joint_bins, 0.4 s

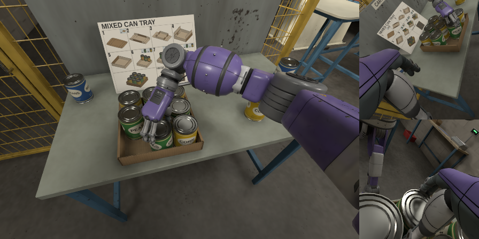R joints 88 25 -73 76 113 -89 -87, 442 -26 948, -9 10 -99, -68 72 14, 76, tips 15 -1 125, 24 89 126, 7 90 125, -10 43 55. L joints 144 103 -94 105 -66 90 143, 334 440 1158, 0 0 -100, -71 70 0, 96, tips 15 10 124, 24 -104 125, 6 -105 126, -10 -40 66. Torso joints 470. Base. Head -14 50. Camera 142 -19 1355, 62 -16 -77, -24 -97 0

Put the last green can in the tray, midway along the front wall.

129 128 129 129 128 127 129 205 127 96 129 130 146 129 128 145 131 128 128 128 128 128 128 128 128 128 128 255 128 128 128 128 128 128 128 128 128 128 128 128 128 128 128 128 128 128
